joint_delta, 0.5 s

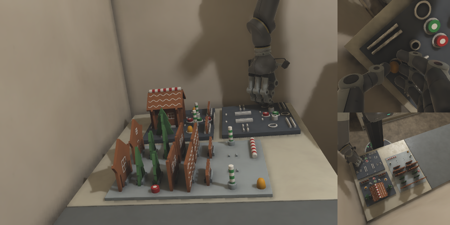R joints 42 45 -11 107 4 33 -113, 377 -414 52, -3 -2 -100, 73 68 -4, 14, tips 0 -18 175, 30 14 177, 0 19 178, -30 14 177. Torso joints 883. Base. Camera 650 856 446, 9 -95 -30, -99 -5 -13

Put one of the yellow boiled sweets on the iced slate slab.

R465506476499488496527486t500504498i500500500m500492498r500500500 B500500500
